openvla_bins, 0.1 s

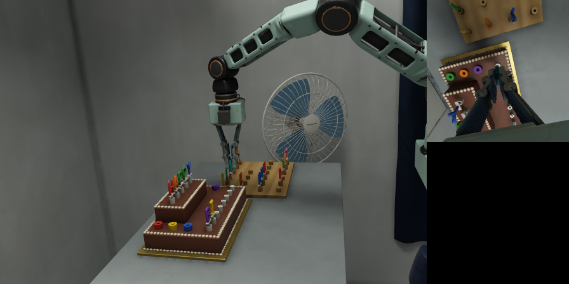R 53 59 1233, 8 96 27, 96 -1 -28, 6. Base. Camera 539, -8 -96 -27

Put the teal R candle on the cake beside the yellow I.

123 133 111 128 128 128 0 128 128 128
